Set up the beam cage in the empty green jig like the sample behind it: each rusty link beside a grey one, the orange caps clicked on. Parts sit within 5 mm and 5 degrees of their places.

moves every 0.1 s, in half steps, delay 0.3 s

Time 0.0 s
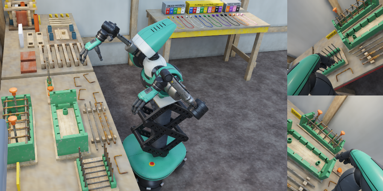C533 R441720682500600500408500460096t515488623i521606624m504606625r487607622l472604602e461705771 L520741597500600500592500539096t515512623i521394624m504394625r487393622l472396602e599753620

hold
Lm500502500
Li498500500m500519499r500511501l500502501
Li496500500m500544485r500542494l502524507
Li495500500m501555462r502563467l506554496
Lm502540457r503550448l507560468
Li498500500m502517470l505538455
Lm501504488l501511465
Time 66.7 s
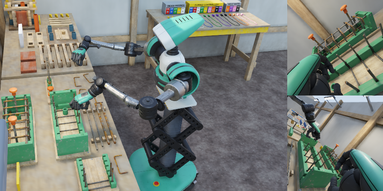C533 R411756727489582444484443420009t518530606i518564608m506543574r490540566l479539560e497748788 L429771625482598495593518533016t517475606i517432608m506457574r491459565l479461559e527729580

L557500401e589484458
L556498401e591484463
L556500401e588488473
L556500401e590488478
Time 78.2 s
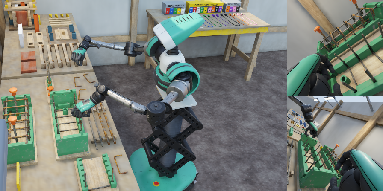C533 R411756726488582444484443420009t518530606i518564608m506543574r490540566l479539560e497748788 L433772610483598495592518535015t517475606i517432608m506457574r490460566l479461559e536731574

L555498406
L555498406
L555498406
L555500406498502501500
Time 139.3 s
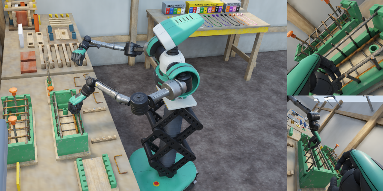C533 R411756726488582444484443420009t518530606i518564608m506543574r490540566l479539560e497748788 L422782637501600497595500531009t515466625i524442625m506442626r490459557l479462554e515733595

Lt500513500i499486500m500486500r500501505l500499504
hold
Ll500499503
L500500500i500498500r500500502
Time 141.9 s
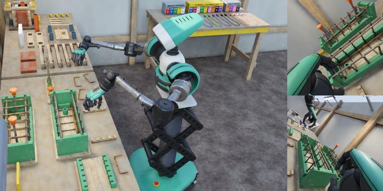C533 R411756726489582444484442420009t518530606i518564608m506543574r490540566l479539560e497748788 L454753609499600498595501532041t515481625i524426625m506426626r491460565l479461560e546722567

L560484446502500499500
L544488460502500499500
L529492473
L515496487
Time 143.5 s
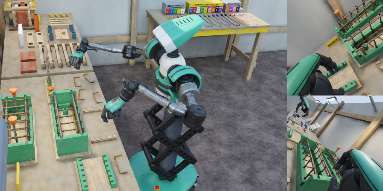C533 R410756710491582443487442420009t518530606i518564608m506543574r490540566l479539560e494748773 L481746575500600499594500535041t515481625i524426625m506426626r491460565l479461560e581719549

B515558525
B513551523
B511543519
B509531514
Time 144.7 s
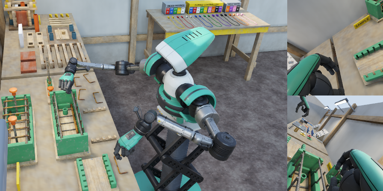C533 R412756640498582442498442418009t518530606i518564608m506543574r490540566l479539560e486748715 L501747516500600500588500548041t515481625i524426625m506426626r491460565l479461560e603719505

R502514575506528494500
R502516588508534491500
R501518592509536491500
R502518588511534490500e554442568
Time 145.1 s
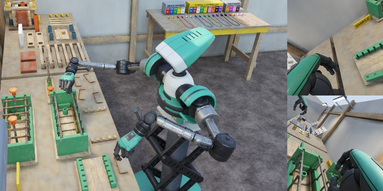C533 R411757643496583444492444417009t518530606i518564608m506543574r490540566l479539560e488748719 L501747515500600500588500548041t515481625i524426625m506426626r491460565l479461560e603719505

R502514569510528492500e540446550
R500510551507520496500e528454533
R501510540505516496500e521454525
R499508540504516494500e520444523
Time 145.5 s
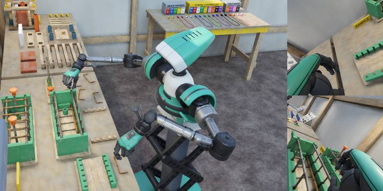C533 R411761662489587452468451419009t518530606i518564608m506543574r490540566l479539560e500740734 L501747515500600500588500548041t515481625i524426625m506426626r491460565l479461560e603719505

R500508538504514494500e518458517
R501508540505516496500e523496513
R502510544505518496500e527528510
R501512548504518494500e528536508
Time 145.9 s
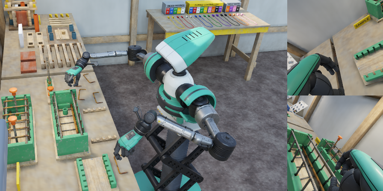C533 R411764672486589457455456422009t518530606i518564608m506543574r490540566l479539560e505729740 L501747515500600500588500548041t515481625i524426625m506426626r491460565l479461560e603719505

R499512555506520494500
R501516571508528493500
R501522584509534491500
R500526589511538490500
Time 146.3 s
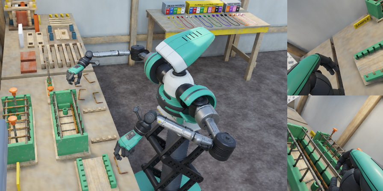C533 R411766681484591462444460427009t518530606i518564608m506543574r490540566l479539560e510732742 L501747515500600500588500548041t515481625i524426625m506426626r491460565l479461560e603719505

R499530585511538490500
R499540578511536490500
R499548572511536490500e522498508
R499556568511536490500
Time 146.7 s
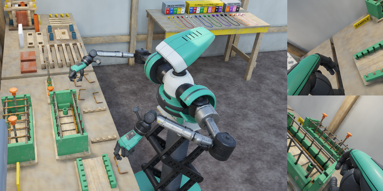C533 R410770698482594472427468440009t518530606i518564608m506543574r490540566l479539560e517739744 L501747515500600500588500548041t515481625i524426625m506426626r491460565l479461560e603719505

R499564561511536490500
R498572558511538490500
R498574551512536492500
R498566545510532492500
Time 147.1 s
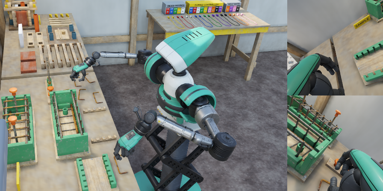C533 R410780714483597484411478460009t518530606i518564608m506543574r490540566l479539560e522739745 L501747515500600500588500548041t515481625i524426625m506426626r491460565l479461560e603719505

R499556536508526493500
R500540525507518496500
R501524516504512499500e492490501
R501508508502506499500e496490501
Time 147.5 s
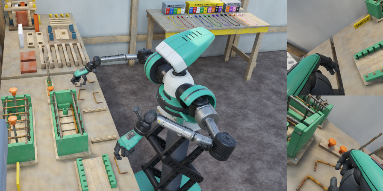C533 R410795726487599495402487483009t518530606i518564608m506543574r490540566l479539560e522738746 L501747515500600500588500548041t515481625i524426625m506426626r491460565l479461560e603719505

R501502502e498494501
Re500498500
hold
R500508500
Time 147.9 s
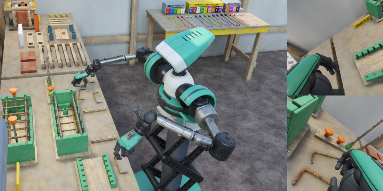C533 R410801730489599499401489492009t518530606i518564608m506543574r490540566l479539560e520736746 L501747515500600500588500548041t515481625i524426625m506426626r491460565l479461560e603719505

R499530498500498500500
R497550497
R497556497500496500500
R497548499
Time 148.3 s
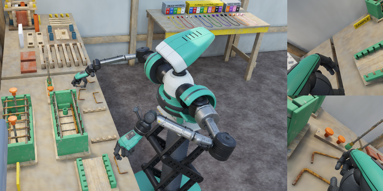C533 R410802730489599500401489492009t518530606i518564608m506543574r490540566l479539560e520736745 L501747515500600500588500548041t515481625i524426625m506426626r491460565l479461560e603719505

R500534500
R500520500
R502510499
R500502500
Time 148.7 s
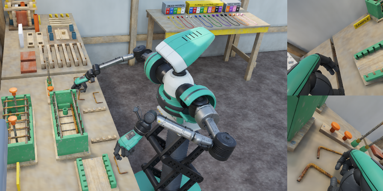C533 R409813730490599499401490490009t518530606i518564608m506543574r490540566l479539560e514733744 L501747515500600500588500548041t515481625i524426625m506426626r491460565l479461560e603719505

hold
hold
R500500500
R500506500
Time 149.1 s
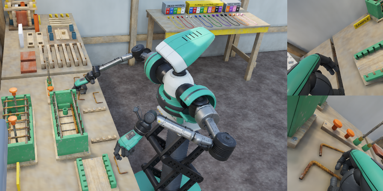C533 R409815730490599499401490490009t518530606i518564608m506543574r490540566l479539560e513732744 L501747515500600500588500548041t515481625i524426625m506426626r491460565l479461560e603719505

R500508500
R500510500
R501510502e499504498
R500500500
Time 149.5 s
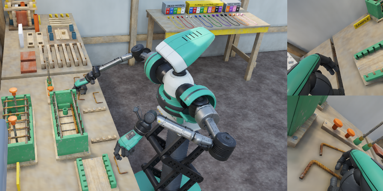C533 R409816730489599499401489490009t518530606i518564608m506543574r490540566l479539560e512732743 L501747515500600500588500548041t515481625i524426625m506426626r491460565l479461560e603719505

hold
hold
hold
hold
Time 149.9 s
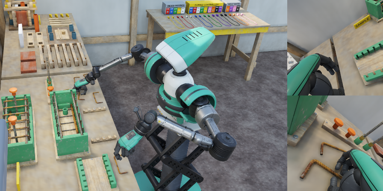C533 R409817730490599499401490490009t518530606i518564608m506543574r490540566l479539560e512732743 L501747515500600500588500548041t515481625i524426625m506426626r491460565l479461560e603719505

hold
Rt500501501i500499500
Rt500505500i500495500
hold
Ri501495500
Ri501495500
Rt500501500i501495500
Rt500502500i500495500
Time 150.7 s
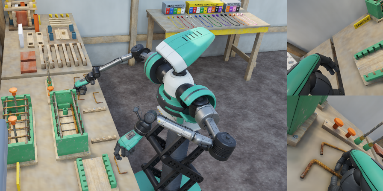C533 R409817730490599499401490490004t518533606i518561608m506543574r490540566l479539560e512732743 L501747515500600500588500548041t515481625i524426625m506426626r491460565l479461560e603719505

Rt500503501i500495500
Rt500499500i500499499
Rt500501499i500497498m500500499r500500499l500500499
R500502500t501502497i501497497m500500497r500500497l500500497
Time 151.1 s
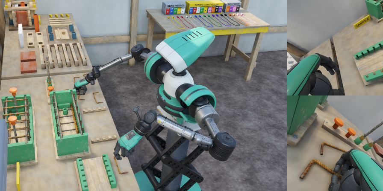C533 R409817730490599499401490490000t518535606i519555608m506543574r490540566l479539560e512732743 L501747515500600500588500548041t515481625i524426625m506426626r491460565l479461560e603719505

R500502500t501504498i501496498
R500502500i501496498m500500497r500500497l500500497
Rt500505498m500500497r500500497
Ri500495498m500500497r500500497l501501498
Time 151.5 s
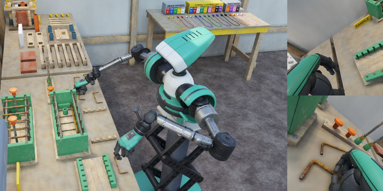C533 R409817730490599499401490490000t518535605i519554607m506543572r490540564l479539558e512732743 L501747515500600500588500548041t515481625i524426625m506426626r491460565l479461560e603719505

R501502502t500506498m500500497r500500497l501501498
Ri501493497m500500497l500501498
R500504500t501507497m500500497r500501498l500500498
hold
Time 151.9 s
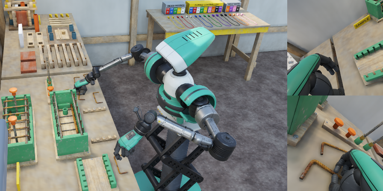C533 R409817729489599499401489490000t518536605i519554608m507543568r490540561l479540555e511732743 L501747515500600500588500548041t515481625i524426625m506426626r491460565l479461560e603719505

Ri502493496m500501498r500501498l500501498
hold
hold
Rm500501499r499501499l501499501
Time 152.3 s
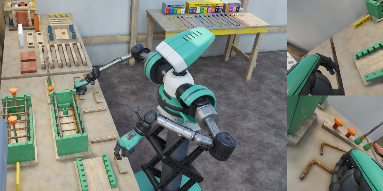C533 R409817730489599499401489490000t518536605i519553608m507544565r491541558l479541553e511732743 L501747515500600500588500548041t515481625i524426625m506426626r491460565l479461560e603719505

hold
hold
Rl501499501
hold
Rl501499501
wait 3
R500500500e509516501
Re521544499
Re528568495
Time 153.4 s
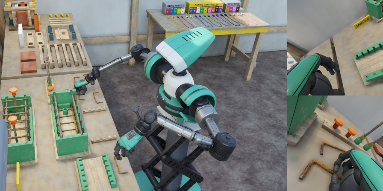C533 R409817730489599499401489490000t518536605i521553607m507545563r490542557l479539553e511732743 L501747515500600500588500548041t515481625i524426625m506426626r491460565l479461560e603719505

R501502502500500500500e530574488
Re528576482
Re523576475
Re519576468
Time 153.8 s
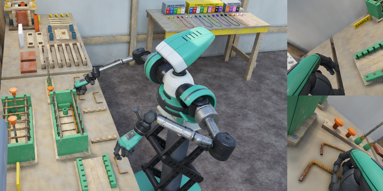C533 R409817729490599499401490490000t518536606i521553608m507545563r490542557l479539553e515739743 L501747515500600500588500548041t515481625i524426625m506426626r491460565l479461560e603719505

Re514572461
Re508568455
R502500499e505556458
R502488499e503528478
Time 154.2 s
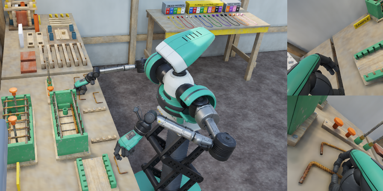C533 R409817730489599499401489490000t518536605i521553608m507545563r490542557l479539553e520755738 L501747515500600500588500548041t515481625i524426625m506426626r491460565l479461560e603719505

R502472499500496500500
R500450500498490501500
R501432496498482501500
R499410484498474501500
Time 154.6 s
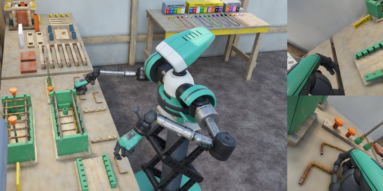C533 R409816729490599499401489490000t518536606i521553608m507545563r490542557l479539553e522765731 L501747515500600500588500548041t515481625i524426625m506426626r491460565l479461560e603719505

R501398472498468501500
R503394465496466501500
R503396459496466501500
R501400453496466501500
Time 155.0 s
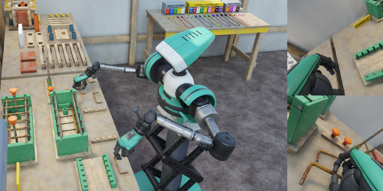C533 R409803728489599497403489478000t518536606i521553608m507545563r490542557l479539553e521761734 L501747515500600500588500548041t515481625i524426625m506426626r491460565l479461560e603719505

R502410444496464501500
R505428427496462501500
R506452411494462502500
R507476401494464502500
